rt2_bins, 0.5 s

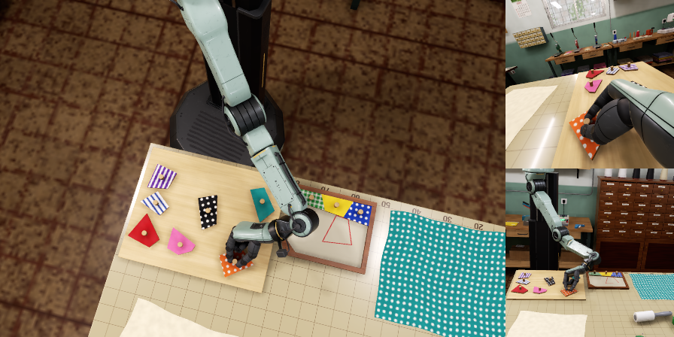R 593 375 38, 72 -5 -69, -7 -100 0, 1, tips 20 39 149, 22 67 150, 8 52 86, -13 48 77. Camera 655 457 1411, -24 -11 -96, -45 90 1

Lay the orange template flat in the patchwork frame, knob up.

0 124 136 160 128 129 145 255 128 128 128 128 128 128 128 128 127 128 129 128
